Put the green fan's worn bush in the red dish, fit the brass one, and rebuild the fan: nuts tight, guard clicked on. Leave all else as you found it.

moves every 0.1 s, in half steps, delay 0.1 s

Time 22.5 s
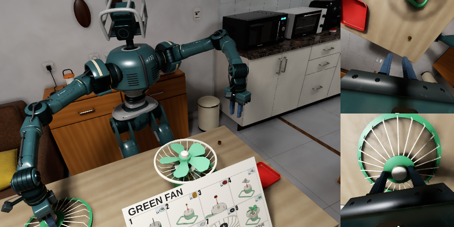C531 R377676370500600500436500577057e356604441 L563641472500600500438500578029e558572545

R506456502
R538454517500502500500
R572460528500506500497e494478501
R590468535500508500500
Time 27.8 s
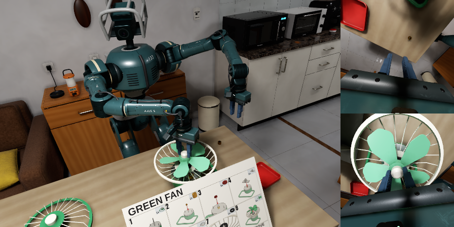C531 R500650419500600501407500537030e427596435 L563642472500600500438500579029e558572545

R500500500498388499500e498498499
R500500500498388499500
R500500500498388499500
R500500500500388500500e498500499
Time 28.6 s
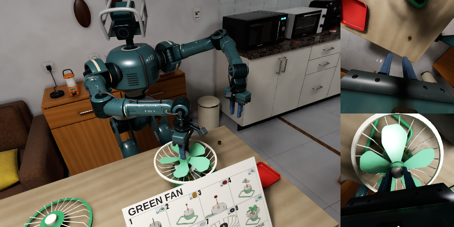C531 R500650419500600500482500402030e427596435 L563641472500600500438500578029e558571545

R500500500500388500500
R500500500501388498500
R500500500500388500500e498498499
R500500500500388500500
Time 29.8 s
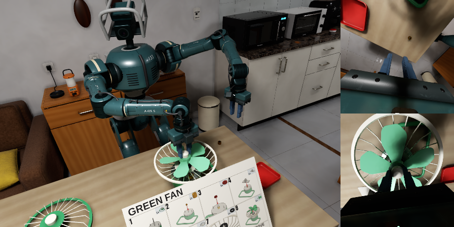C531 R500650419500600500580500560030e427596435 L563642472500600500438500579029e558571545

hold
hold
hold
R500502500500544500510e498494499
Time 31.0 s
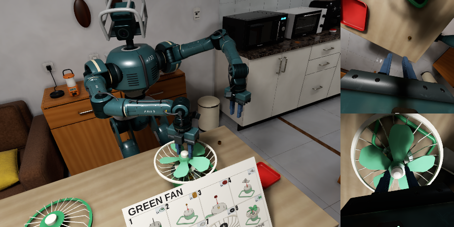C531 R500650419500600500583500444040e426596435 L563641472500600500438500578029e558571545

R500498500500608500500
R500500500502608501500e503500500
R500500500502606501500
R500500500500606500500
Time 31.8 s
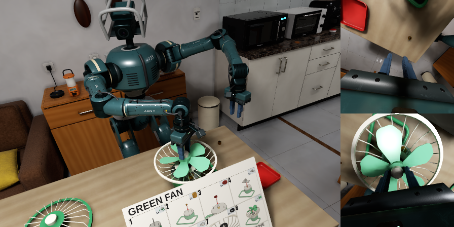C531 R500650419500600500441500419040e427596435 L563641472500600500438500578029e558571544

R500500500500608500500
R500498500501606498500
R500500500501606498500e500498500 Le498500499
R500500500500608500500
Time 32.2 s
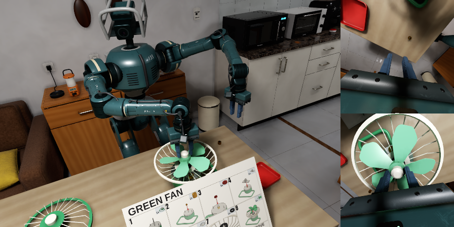C531 R500650419500600500401500486040e426596435 L563641472500600500438500578029e558571544

R502500501502608501500
R502500501502608501500e502498501
R500500500500608500500 Le502504501
R500500500500608500500
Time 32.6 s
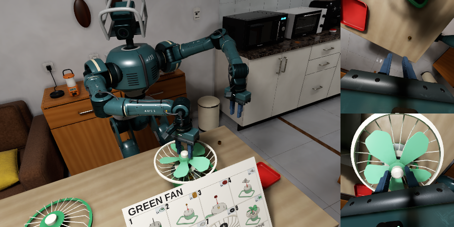C531 R500650419500600500422500562040e427596436 L563641472500600500438500578029e558571544

R498502499500600500460e498498499 Le500504500
R500500500500560500500
R500500500500512500500
R500500500500456500500
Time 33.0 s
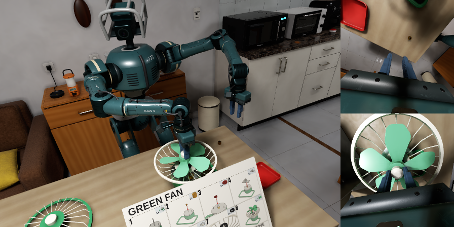C531 R500651419500600500467500594031e426595435 L563641472500600500438500578029e558571545

R500500500500412500500
R500500500500392500500
R500500500500390500500e498498499
R500500500500390500500
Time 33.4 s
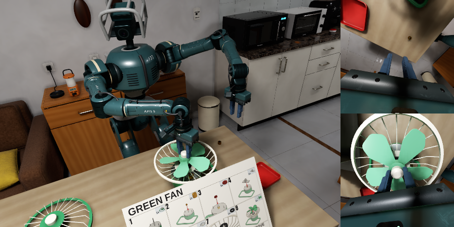C531 R500650419500600500417500556030e427596435 L563641472500600500438500578029e558571545

R500500500498390499500
R500500500498390499500e498498499 Le498500499
R500500500498390499500
R500500500500388500500
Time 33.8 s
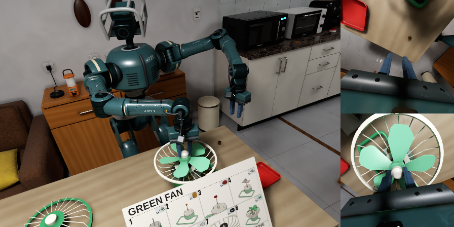C531 R500650419500600500402500478030e427596435 L563642472500600500438500578029e558571544

R500500500501388498500
R500500500500390497500e498496499 Le500502500
R500500500500390497500
R500500500501390498500
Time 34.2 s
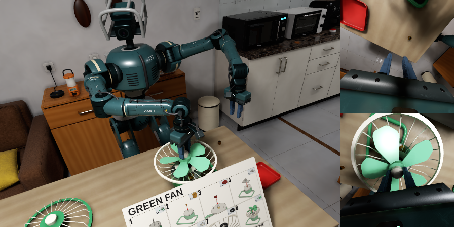C531 R500650419500600500450500413030e427596436 L563642472500600500438500579029e558571544

R500500500500390500500
R500500500500390500500e501500498
R500500500500390500500
R500500500500390500500
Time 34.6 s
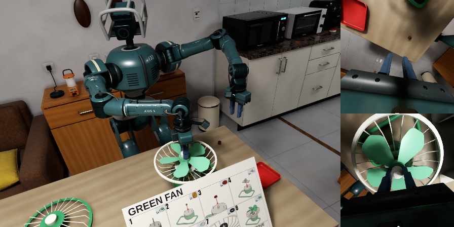C531 R500650419500600500530500405030e427596435 L563641472500600500438500578029e558571544

R500500500500390500500e498498499
R500500500500390500500
R500500500500390500500
R500500500500390500500e498498499
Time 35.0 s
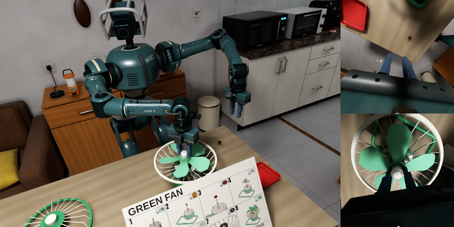C531 R500650419500600500590500457030e427596435 L563641472500600500438500578029e558571544

R500500500500390500500
R500500500500390500500
R500500500500388500500
R500500500500388500500e498496499
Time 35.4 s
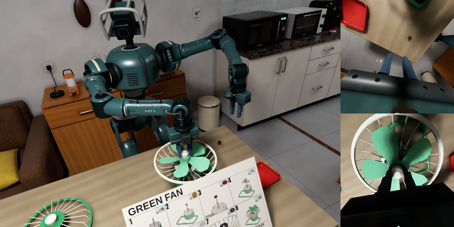C531 R500650419500600500593500537030e427596436 L563641472500600500438500578029e558571544

R500500500500398500500
R500500500500436500500
R500500500501476498500
hold
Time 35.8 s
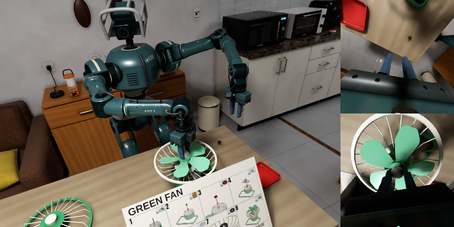C531 R500650419500600500556500583030e427596436 L563641472500600500438500578029e558571544

hold
R500500500500546500510
R500500500500592500500e498498499
R500500500501608498500
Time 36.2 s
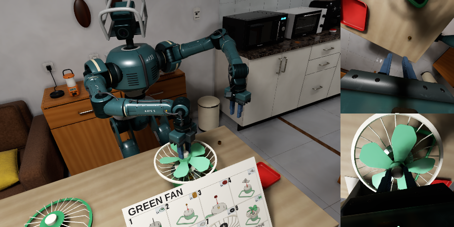C531 R500650419500600500573500568037e427596436 L563641472500600500438500578029e558571544

R500498500501610498500
R500500500500610500500e501498498
R500500500502610501500
R502500501502610501500
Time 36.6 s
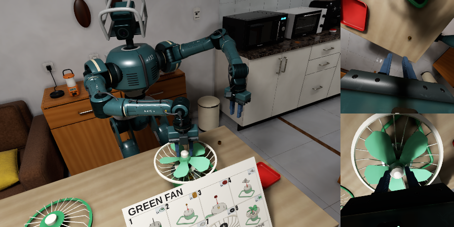C531 R500650419500600500600500493040e426596435 L563641472500600500438500578029e558571544

R500500500500610500500e501498498
R500500500500610500500 Le502508501
R500500500500610500500
R500500500502610501500e501498498
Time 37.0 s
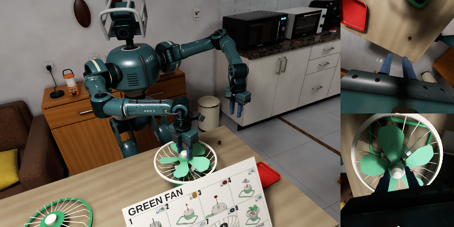C531 R500650419500600500554500416040e426596435 L563642472500600500438500578029e558572545

R500500500502610501500
R500500500500610500500
R500502500500610500500e500498500 Le498500499
R500500500500610500500
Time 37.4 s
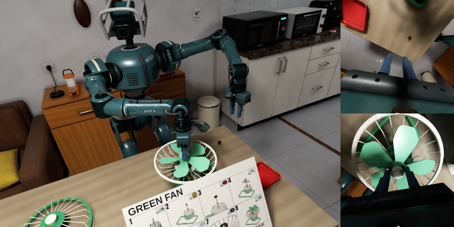C531 R500650419500600500485500401040e427596435 L563642472500600500438500578029e558571545

R500498500500610500500
R500500500502610501500e500498500
R500500500502610501500
R500500500500610500500
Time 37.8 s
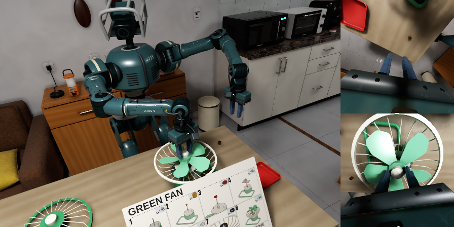C531 R500650419500600500412500452040e427595436 L563641472500600500438500578029e558571544

R500502500500610500500e498500499
R500500500500610500500
R500498500500610500500
R500500500500610500500e498498499
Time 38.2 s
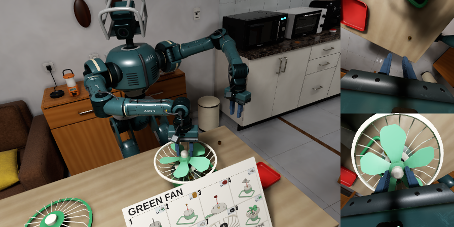C531 R500650419500600500402500522040e427595436 L563641472500600500438500578029e558571544

R500500500500610500500 Le502508501
R500500500500610500500
R500500500500602500460e498498499
R500500500500562500500
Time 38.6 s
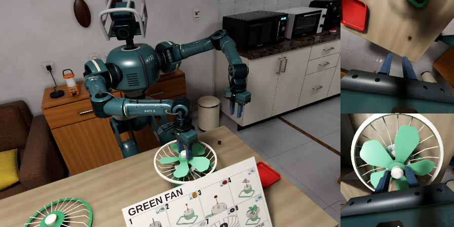C531 R500650419500600500449500586040e427596436 L563642472500600500438500578029e558572545

R500500500500512500500
R500500500500456500500
R500500500500412500500
R500500500500394500500
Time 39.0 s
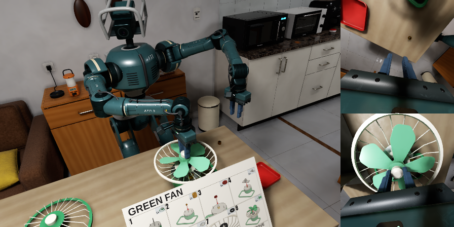C531 R500650419500600500445500583029e427595435 L563642472500600500438500578029e558571545

R500500500500390500500e498498499
R500500500500390500500
R500500500500390500500
R500500500500390500500e498498499
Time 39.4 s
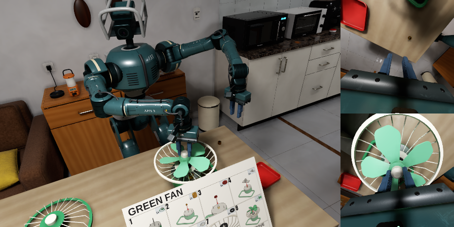C531 R500650419500600500401500517029e427596435 L563641472500600500438500578029e558571545

R500500500500390500500
R500500500500390500500
R500500500501390498500
R500500500500390500500e498498499
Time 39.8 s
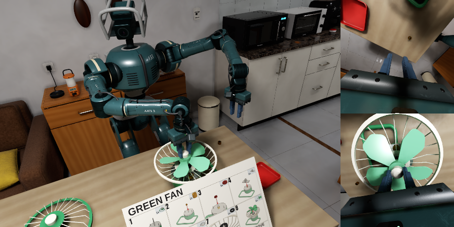C531 R500650419500600500421500439029e427596436 L563641472500600500438500578029e558571545

R501500498500390500500
R501500498500390500500
R500500500500390497500e498498499 Le498500499
R500500500501392498500
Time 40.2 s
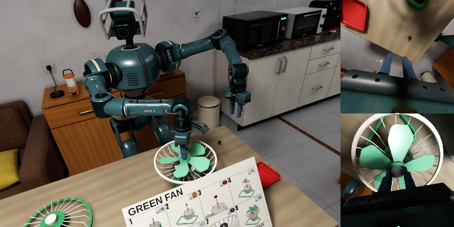C531 R500650419500600500491500400029e427596436 L563641472500600500438500578029e558571545

R500500500500390500500
R500500500500390500500
R500500500500390500500e498498499
R500500500498390499500
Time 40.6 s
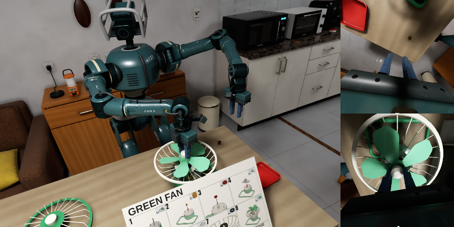C531 R500650419500600500573500432029e427596435 L563641472500600500438500579029e558571545

R500500500500390500500
R500500500500390500500e498498499
R500500500500390497500
R500500500500390500500
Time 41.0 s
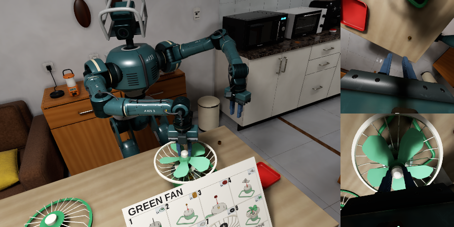C531 R500650419500600500600500497029e427596435 L563641472500600500438500578029e558571545

R500500500500390500500
R500500500501390498500e497498498
R500500500501398498500
R500500500500436500500
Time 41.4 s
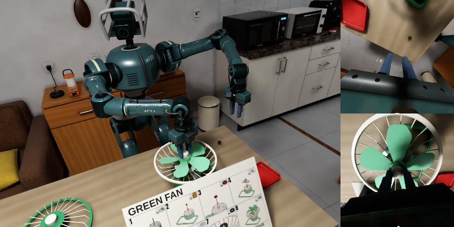C531 R500650419500600500564500577029e427596436 L563642472500600500438500578029e558571545

hold
hold
R500500500501500498500
hold
R500500500500508500511
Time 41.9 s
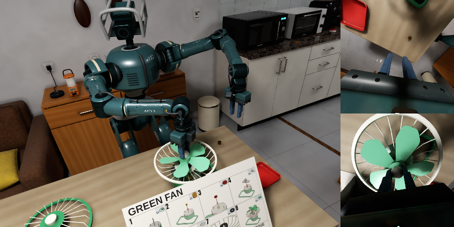C531 R500650419500600500556500583029e427596436 L563641472500600500438500578029e558571545

R500500500500546500500
R500500500501586498500e497498498
R500502500501606498500
R500500500500610500500
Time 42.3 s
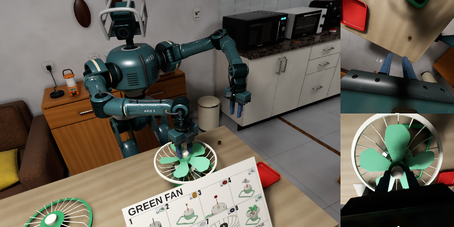C531 R500650419500600500586500552040e427596435 L563641472500600500438500578029e558571545

R502500501500610500500e501498498
R500500500500610500500
R500500500500612500500
R500500500502612501500e501498498
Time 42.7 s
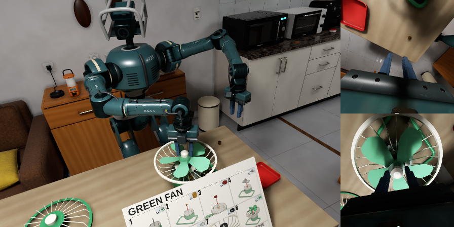C531 R500650419500600500596500472040e426596435 L563641472500600500438500578029e558571545

R500500500502610501500
R500500500500610500500
R500500500500610500500e498498499
R500500500500610500500
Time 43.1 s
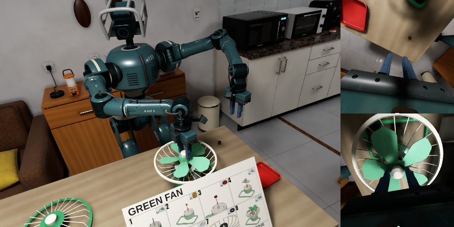C531 R500650419500600500544500410040e426596435 L563641472500600500438500578029e558571545

R500500500500610500500
R500500500502610501500e500498500
R500500500502612501500
R500500500500610500500
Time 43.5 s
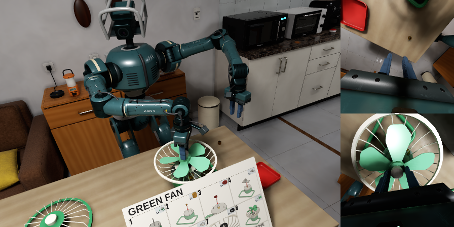C531 R500650419500600500464500407040e427596435 L563641472500600500438500578029e558571545

R500500500500610500500e498498499
R500500500500610500500
R500500500500610500500
R500500500500610500500e500498500 Le498500499
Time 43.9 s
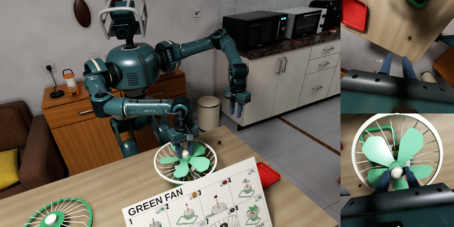C531 R500650419500600500407500463040e427595435 L563641472500600500438500578029e558571544

R500500500500612500500
R500498500500612500500
R500500500501610498500e500496500 Le500502500
R500500500501610498500
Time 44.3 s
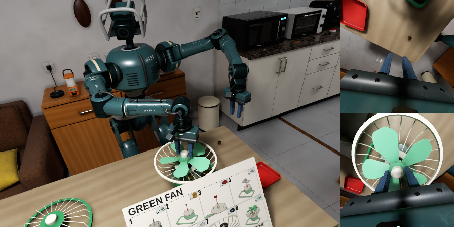C531 R500650419500600500410500544040e427596435 L563641472500600500438500579029e558571544

R500500500500610500500
R500500500502602501460
R500500500500562500500
R500500500500514500500
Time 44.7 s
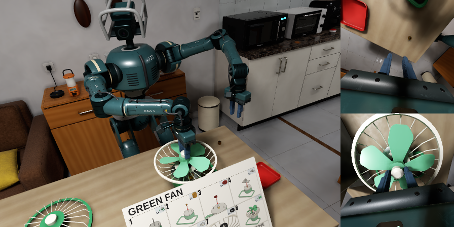C531 R500650419500600501464500593032e427596435 L563641472500600500438500578029e558571545

R500500500500456500500e502494501
R500500500498412499500
R500500500500392500500
R500500500500390500500
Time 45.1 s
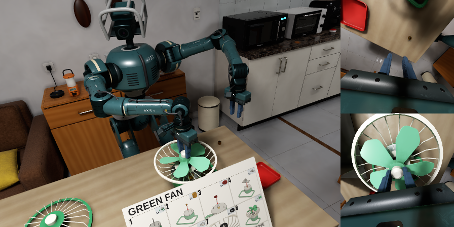C531 R500650419500600500424500565030e427595435 L563641472500600500438500578029e558571544

R500500500498390499500e500496500 Le500502500
R500500500498390499500
R500500500500390500500
R500500500498388499500
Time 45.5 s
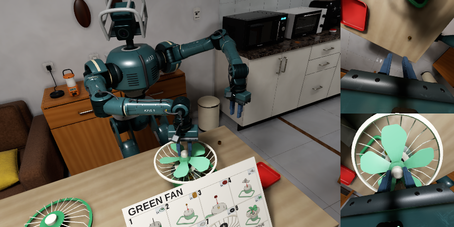C531 R500650419500600500400500498030e427595435 L563642472500600500438500578029e558571545

R500500500500390497500e498498499 Le500500500
R500500500500390500500
R500500500500390500500
R500500500501390498500
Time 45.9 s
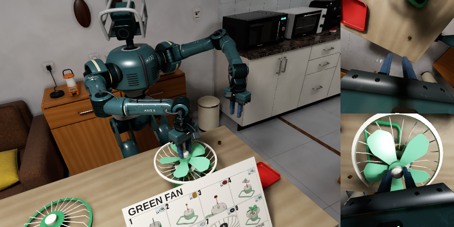C531 R500650419500600500433500425030e427595436 L563641472500600500438500578029e558571545

R500500500500390500500e498498499
R500500500500390500500
R500500500501390498500
R500500500500390500500e498500499
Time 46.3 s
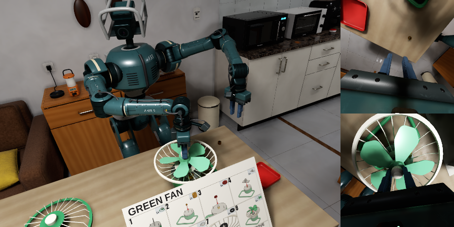C531 R500650419500600500519500402030e427596436 L563641472500600500438500578029e558571544

R500500500500388500500
R500500500500388500500
R500500500500390500500e498498499
R500500500500390500500
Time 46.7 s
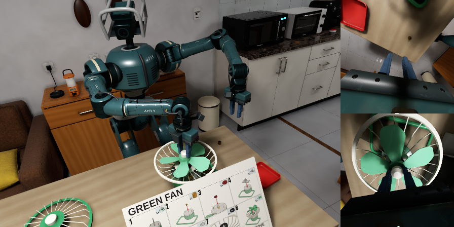C531 R500650419500600500580500440030e427596436 L563641472500600500438500578029e558571544

R500500500500390500500
R500500500500390500500e498500499
R500500500500390500500
R500500500500390500500
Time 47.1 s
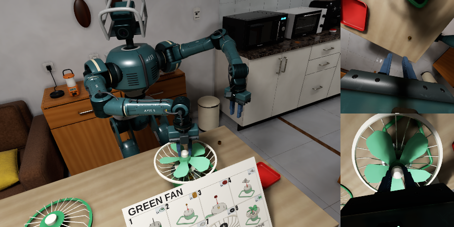C531 R500650419500600500599500517030e427596436 L563642472500600500438500578029e558571544

R500500500500390500500e498498499
R500500500501396498500
R500500500500434500500
hold
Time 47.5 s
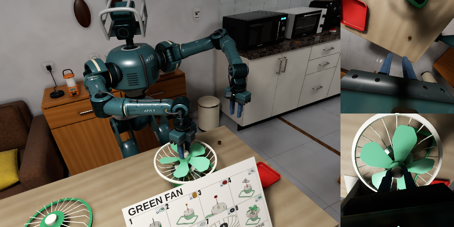C531 R500650419500600500559500580030e427596435 L563641472500600500438500578029e558571544

hold
hold
R500500500500544500510
R500500500501588498500e498496499 Le498500499
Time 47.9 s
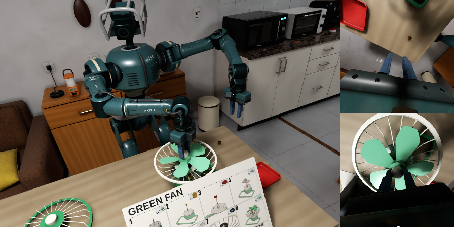C531 R500650419500600500566500575033e427596436 L563641472500600500438500578029e558571544

R500500500500606500500
R501500498500606500500
R502500501500606500500
R500500500500606500500e498498499
